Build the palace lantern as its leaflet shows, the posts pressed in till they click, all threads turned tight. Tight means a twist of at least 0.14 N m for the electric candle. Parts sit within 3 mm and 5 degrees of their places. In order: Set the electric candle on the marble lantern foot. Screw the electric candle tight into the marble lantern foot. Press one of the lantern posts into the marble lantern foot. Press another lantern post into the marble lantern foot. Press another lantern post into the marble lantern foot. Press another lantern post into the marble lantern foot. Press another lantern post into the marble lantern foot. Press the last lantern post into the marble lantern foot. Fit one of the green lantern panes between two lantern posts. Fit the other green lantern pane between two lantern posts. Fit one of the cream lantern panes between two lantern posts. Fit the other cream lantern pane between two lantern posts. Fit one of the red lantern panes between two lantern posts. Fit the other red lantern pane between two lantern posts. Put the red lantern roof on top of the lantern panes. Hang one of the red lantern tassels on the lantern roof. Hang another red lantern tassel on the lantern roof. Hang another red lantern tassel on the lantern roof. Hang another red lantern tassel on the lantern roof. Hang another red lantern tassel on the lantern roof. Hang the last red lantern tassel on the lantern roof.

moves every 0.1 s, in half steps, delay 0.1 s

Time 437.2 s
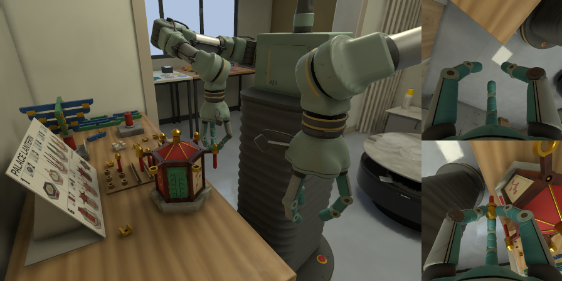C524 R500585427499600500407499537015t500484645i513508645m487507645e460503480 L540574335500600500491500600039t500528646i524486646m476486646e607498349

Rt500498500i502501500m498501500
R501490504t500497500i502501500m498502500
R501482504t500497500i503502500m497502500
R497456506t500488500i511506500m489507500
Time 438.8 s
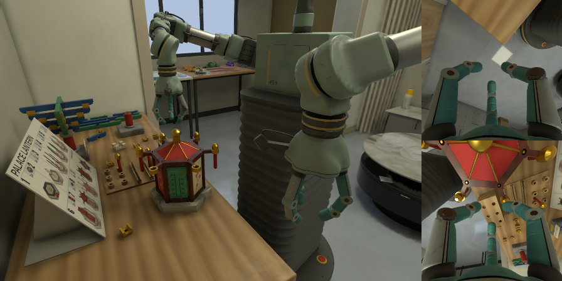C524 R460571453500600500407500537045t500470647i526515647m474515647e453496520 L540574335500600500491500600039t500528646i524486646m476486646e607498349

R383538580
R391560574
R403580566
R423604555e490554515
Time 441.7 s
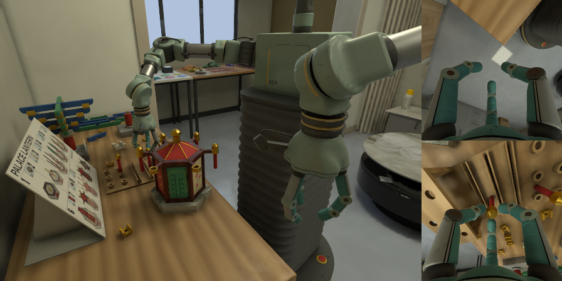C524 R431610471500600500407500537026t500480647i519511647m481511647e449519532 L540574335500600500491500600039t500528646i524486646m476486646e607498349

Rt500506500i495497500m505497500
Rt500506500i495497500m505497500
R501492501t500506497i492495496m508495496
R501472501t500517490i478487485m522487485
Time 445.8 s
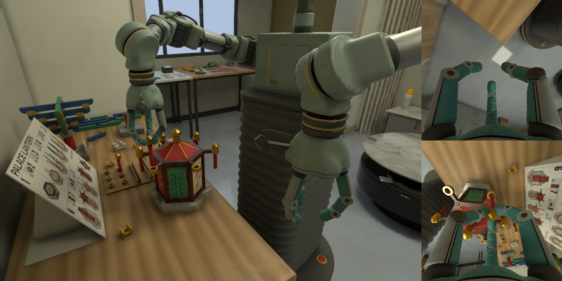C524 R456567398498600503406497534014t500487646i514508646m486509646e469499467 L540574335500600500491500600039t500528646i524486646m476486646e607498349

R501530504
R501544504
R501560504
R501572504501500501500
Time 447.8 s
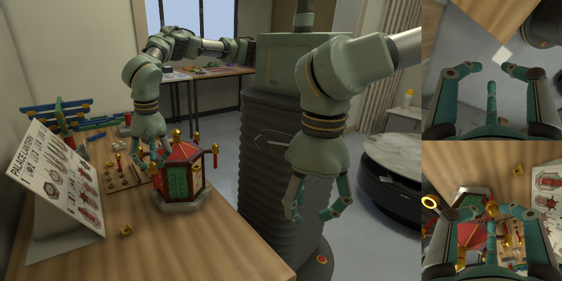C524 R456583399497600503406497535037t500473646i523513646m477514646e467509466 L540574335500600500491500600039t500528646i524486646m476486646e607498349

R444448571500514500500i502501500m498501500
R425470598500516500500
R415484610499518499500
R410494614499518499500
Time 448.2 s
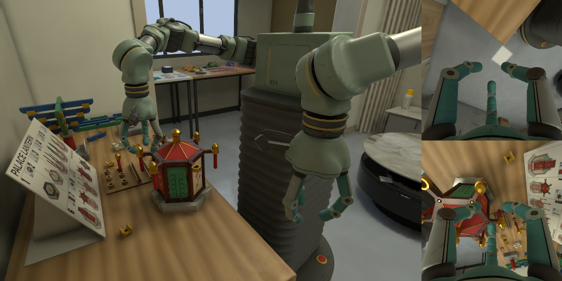C524 R447575409498600502409497541045t500470647i526515646m474515646e463503474 L540574335500600500491500600039t500528646i524486646m476486646e607498349

R410496614499518499500t500499500
R412498613499518499500
R412498613499518499500
R410500611500518500500
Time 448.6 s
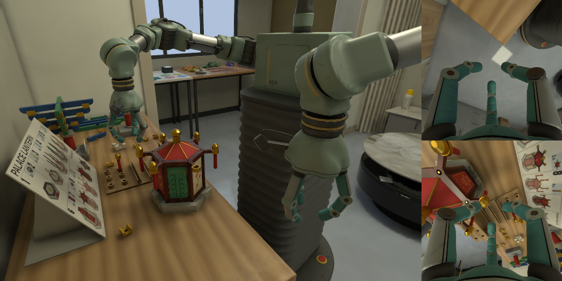C524 R433575426499600501413498550045t500469647i526515646m474515646e456502490 L540574335500600500491500600039t500528646i524486646m476486646e607498349

R410502611500518500500
R410512611500518500500
R413524609500518500500
R419546603499518499500
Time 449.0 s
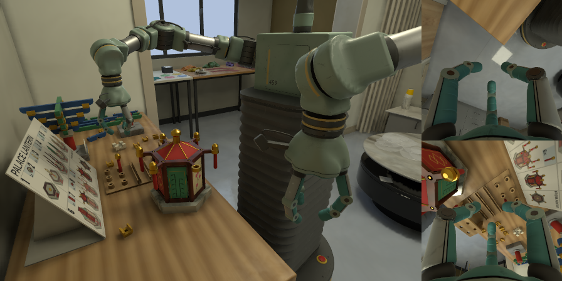C524 R418576443499600501419499558045t500469647i526515646m474515646e452504503 L540574335500600500491500600039t500528646i524486646m476486646e607498349

R426566593497518500500
R439590578497518500500
R455606560499518501500
R474608539500514500500
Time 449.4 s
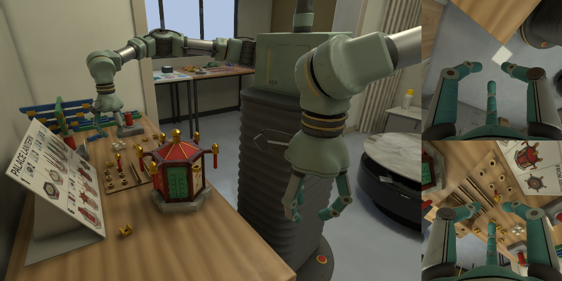C524 R407587457500600500425500566045t500469647i526515646m474515646e450510512 L540574335500600500491500600039t500528646i524486646m476486646e607498349

R487596521500512500500
R496564510
hold
hold
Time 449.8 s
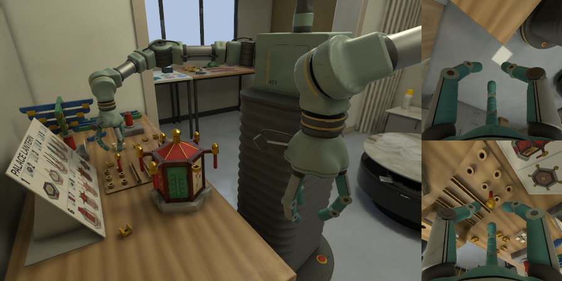C524 R404602461500600500429500571045t500469647i526515646m474515646e449520512 L540574335500600500491500600039t500528646i524486646m476486646e607498349

R504500501
hold
hold
R504522499t500505500i496498500m504497500
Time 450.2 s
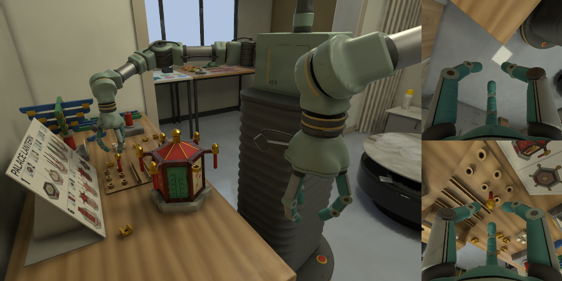C524 R404602461500600500429500571045t500469647i526515646m474515646e449521512 L540574335500600500491500600039t500528646i524486646m476486646e607498349

R506542497501500501500
R506550497t500505500i496498500
R504540499t500505500i496498500m504498500
R503520500t500505500i496498500m504498500
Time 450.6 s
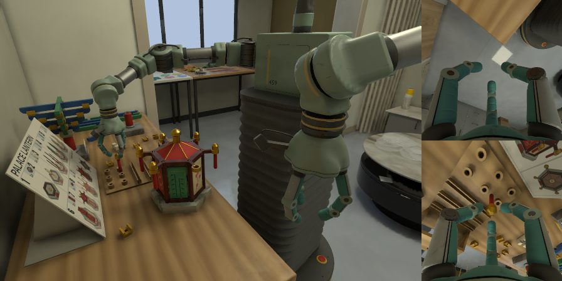C524 R404608460500600501429499571036t500474647i522513646m477513646e449524510 L540574335500600500491500600039t500528646i524486646m476486646e607498349

Rt500505500i496498500m504498500
Rt500505500i496498500m504498500
Rt500505500i496498500m504498500
R503498503t500505500i496497500m504498500
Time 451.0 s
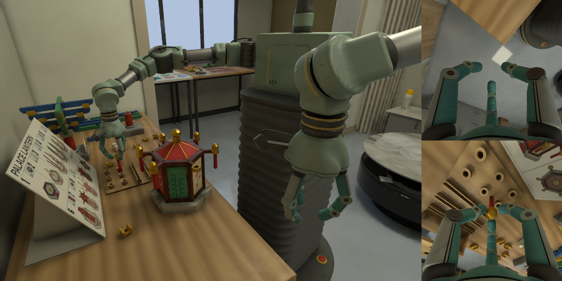C524 R404610460500600501429499571025t500481647i518511646m482511647e449526510 L540574335500600500491500600039t500528646i524486646m476486646e607498349

R503494503t500505500i496497500m504498500
R503476503t500505500i496497500m504497500
R504450501t500506497i493496496m507496496
R507416499t500517490i479488486m521487486
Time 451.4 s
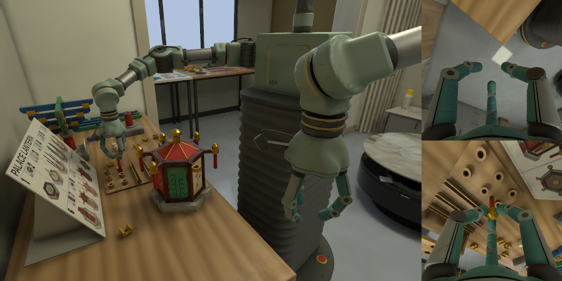C524 R404609460500600501429499571018t500485648i516509647m484509647e449526510 L540574335500600500491500600039t500528646i524486646m476486646e607498349

R513392493t500527482i467481473m533481473
R523374486t500529480i465480470m535480470e506424503
R534370478i466480471e510418499
R549372470t500527481
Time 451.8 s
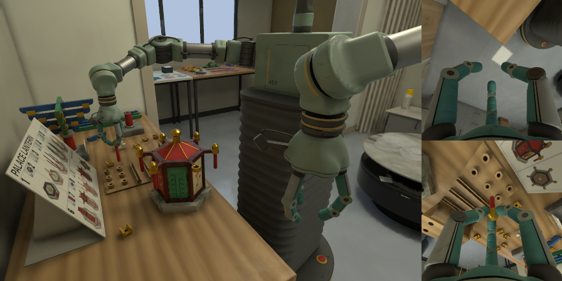C524 R406593459499600500429499571015t500487645i514508645m486508646e449517513 L540574335500600500491500600039t500528646i524486646m476486646e607498349

R560380459
R575392448t500527482
R586404439
R596420432
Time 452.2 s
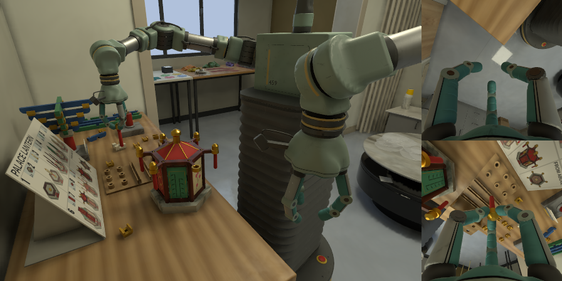C524 R415575452499600501429499571014t500487645i514508645m486508646e451504513 L540574335500600500491500600039t500528646i524486646m476486646e607498349

R603432428
R607448424
R612458423500502500500
R613470421
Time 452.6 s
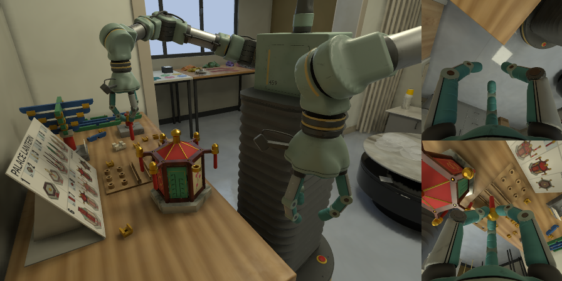C524 R431564440499600501429499571014t500487645i514508645m486508646e453496508 L540574335500600500491500600039t500528646i524486646m476486646e607498349

R615478420
R615484420
R615490420499500499500
R616494419
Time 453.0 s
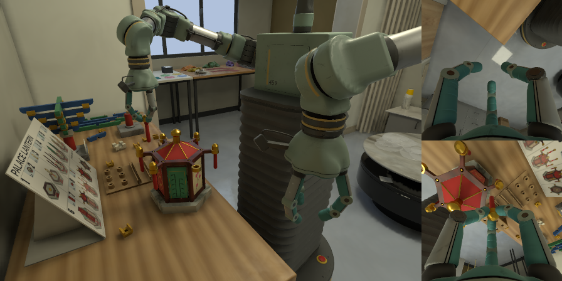C524 R449561427499600501430499571014t500487645i514508645m486508646e457492498 L540574335500600500491500600039t500528646i524486646m476486646e607498349

R616498419
R616498419
R615500420
R615500420
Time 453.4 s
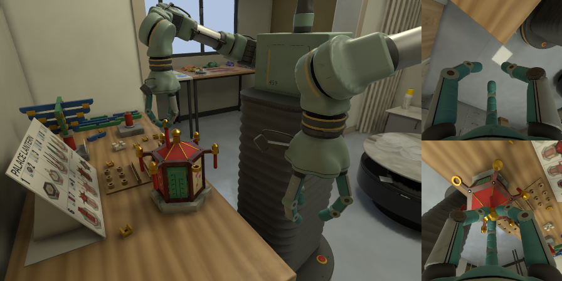C524 R467561414499600501430499571014t500487645i514508645m486508646e461491485 L540574335500600500491500600039t500528646i524486646m476486646e607498349

R610502424
R592514437t500526483i466481471m535481470
R567526455499502499500
R539526477
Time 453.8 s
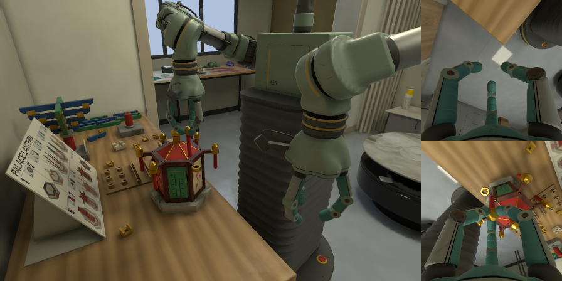C524 R483562402499600501430499571014t500487645i514509645m486509646e469492471 L540574335500600500491500600039t500528646i524486646m476486646e607498349

hold
hold
hold
hold
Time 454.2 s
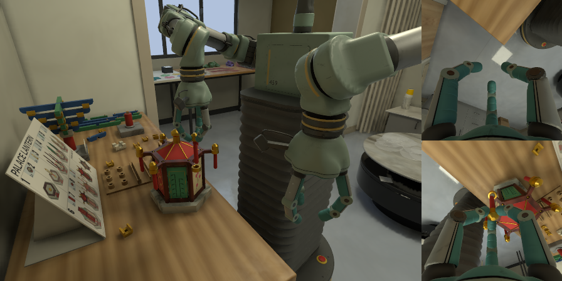C524 R487565400500600500430500572014t500487645i514509645m486509646e471494468 L540574335500600500491500600039t500528646i524486646m476486646e607498350

hold
R501500501501500501500
R500504500504500504500
hold
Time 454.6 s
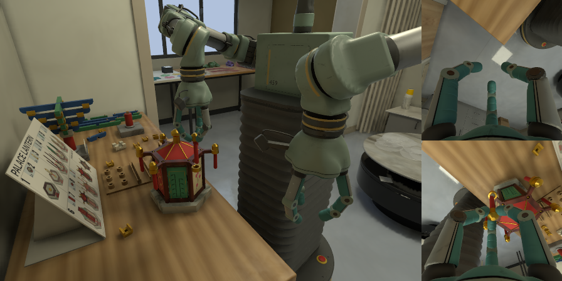C524 R487565399500600501430499572014t500487645i514509645m486509646e471494467 L540574335500600500491500600039t500528646i524486646m476486646e607498349

R501504501504500504500
R501508501
R501516504
R500526503
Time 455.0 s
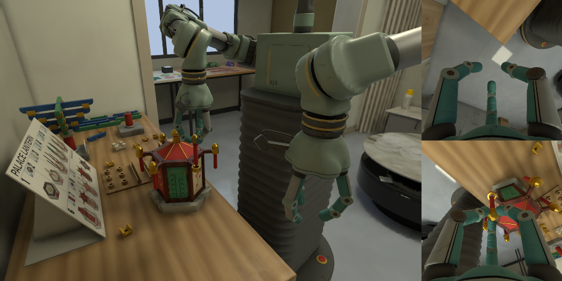C524 R487567399498600503430496572014t500487645i514509645m486509646e472494466 L540574335500600500491500600039t500528646i524486646m476486646e607498349

R501532504
R500546503
R501558504
R501570504
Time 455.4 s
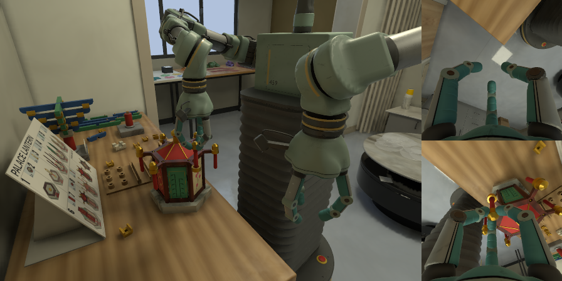C524 R487573399498600503430496572014t500487645i514509645m486509646e472497465 L540574335500600500491500600039t500528646i524486646m476486646e607498349

R501574504
R500562503i465481470m536481469
R500544503
R500524503
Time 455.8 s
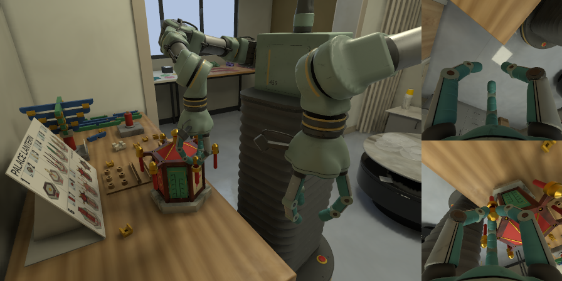C524 R487584399498600503430496572014t500487645i514509645m486509646e470504463 L540574335500600500491500600039t500528646i524486646m476486646e607498350

hold
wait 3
Rt500513493i480490488m521489488
R501496504t500499500i499500500m501500500
R501494504t500499500i501501500m499501500
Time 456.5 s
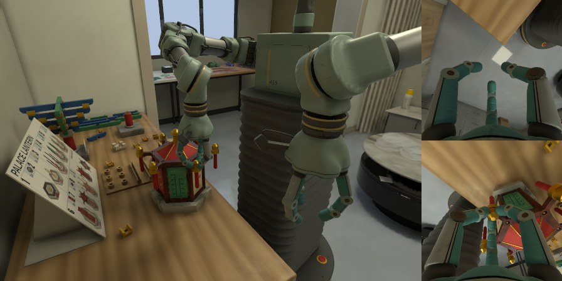C524 R487586399498600503430496572015t500487645i514509646m486509646e470507463 L540574335500600500491500600039t500528646i524486646m476486646e607498349

Rt500498500i502501500m498501500
R500490503t500497499i502501499m498501499
R500482503t500491500i506504500m494503500
R500462503t500482501i514508500m485508500
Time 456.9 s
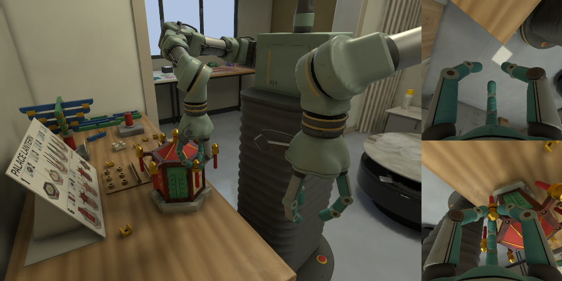C524 R487585399498600503430496572022t500483645i517510646m483510646e470506463 L540574335500600500491500600039t500528646i524486646m476486646e607498349

R501438504t500481501i515508501m485508501
R503412509
R507392516m495503500
R514384529t500498500
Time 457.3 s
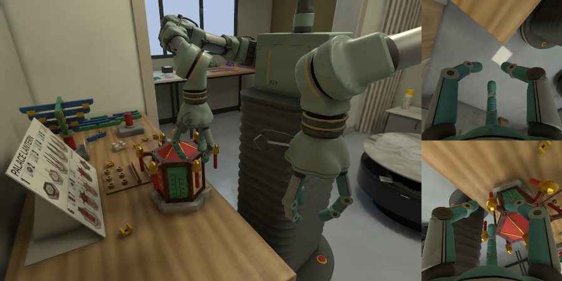C524 R487576399497600503430496572057t500464646i531518647m469518647e471501464 L540574335500600500491500600039t500528646i524486646m476486646e607498349

R518384544t500499500
R529398564
R534418578
R537444584
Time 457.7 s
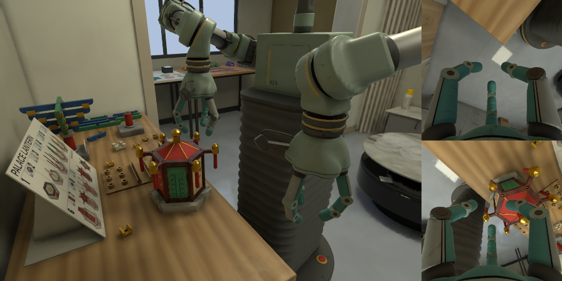C524 R490559406497600503430496572059t500462646i532519647m467519647e471490470 L540574335500600500491500600039t500528646i524486646m476486646e607498349

R533466577
R522484554
R512494530
hold
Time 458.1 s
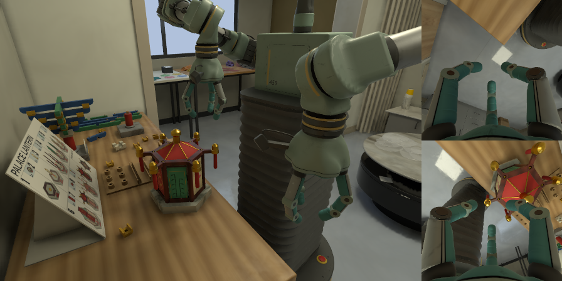C524 R495554417497600503430496572059t500462646i532519647m467519647e468484479 L540574335500600500491500600039t500528646i524486646m476486646e607498349

hold
R501498504
hold
hold
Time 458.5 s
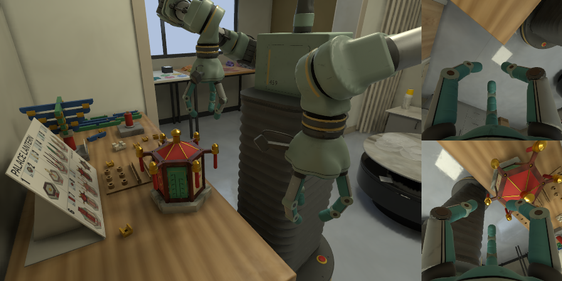C524 R495554417497600503430496572059t500462646i532519647m467519647e468483480 L540574335500600500491500600039t500528646i524486646m476486646e607498349

hold
hold
hold
hold
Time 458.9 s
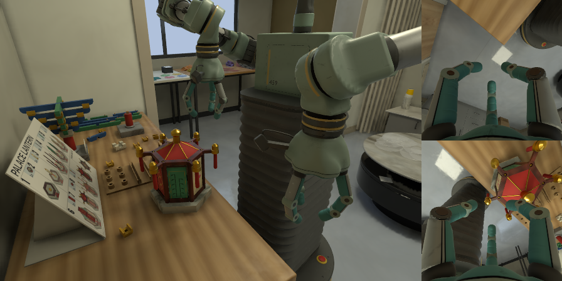C524 R495554417498600503430496572059t500462646i532519647m467519647e468483480 L540574335500600500491500600039t500528646i524486646m476486646e607498349

hold
hold
hold
hold
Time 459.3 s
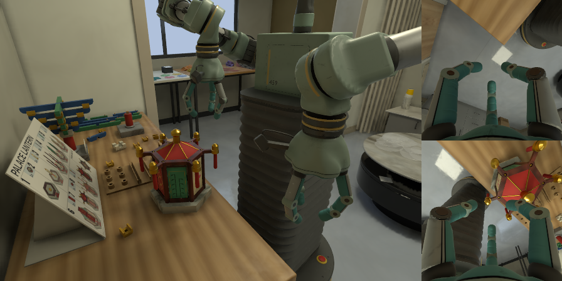C524 R495554417498600503430496572059t500462646i532519647m467519647e468483480 L540574335500600500491500600039t500528646i524486646m476486646e607498349

done
